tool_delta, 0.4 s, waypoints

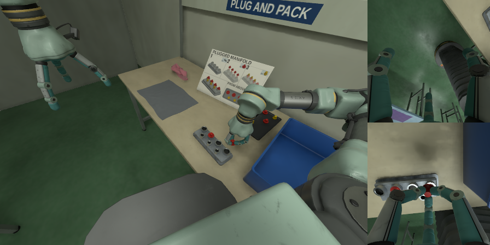R 222 491 325, 1 100 0, -3 0 -100, 12, tips 0 -16 146, 11 5 145, -13 7 147. L -315 217 333, 0 100 0, 94 0 34, 142, tips 0 82 147, 71 -41 147, -71 -41 147. Base. Head -20 48. Camera 602, 0 75 67, 100 0 0

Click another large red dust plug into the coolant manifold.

R485512499499500500488t500507497i491496495m512493493 B500500500
